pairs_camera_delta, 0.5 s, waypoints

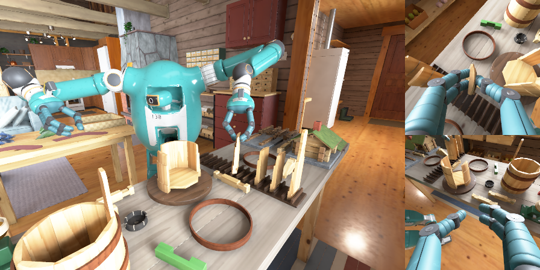R -408 -22 587, 75 67 0, -27 30 -92, 23, tips 0 -20 146, 12 19 147, -12 20 147. L 113 6 589, -12 95 -28, -97 -5 24, 5, tips 0 11 144, 12 -10 146, -12 -11 146. Base. Camera 364, -1 -95 -31

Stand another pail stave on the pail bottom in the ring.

R: position x=+0 y=+0 z=+0 grip=+1 thumb thumb_x=+0 thumb_y=+0 thumb_z=+0 index index_x=+0 index_y=+1 index_z=+0 middle middle_x=+0 middle_y=+0 middle_z=+0 | L: position x=-64 y=+14 z=-25 rotation rx=-0.9 ry=-33.3 rz=-10.3 grip=-5 thumb thumb_x=+0 thumb_y=-28 thumb_z=-17 index index_x=+0 index_y=+23 index_z=-12 middle middle_x=+0 middle_y=+23 middle_z=-12 | base forward=+0 left=+0 turn_left=+0.0
